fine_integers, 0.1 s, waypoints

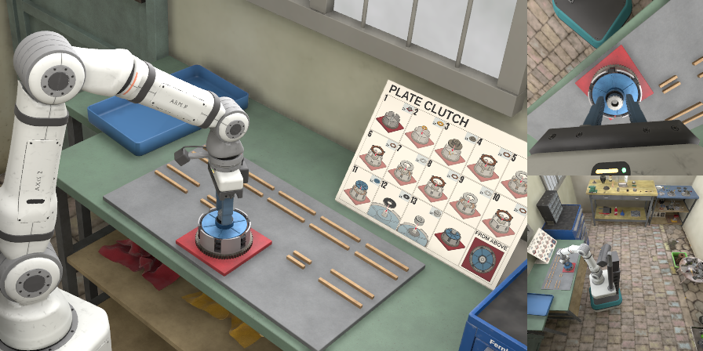R 404 -222 101, -1 0 -100, 72 70 0, 39. Base. Camera -766 -903 1176, 72 37 -59, 48 -87 5
40430,-22227,10115,-12229,-28881,29,3887,0,0,0

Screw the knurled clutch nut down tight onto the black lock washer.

40419,-22254,10060,-12393,-28809,-14,0,-16,0,0
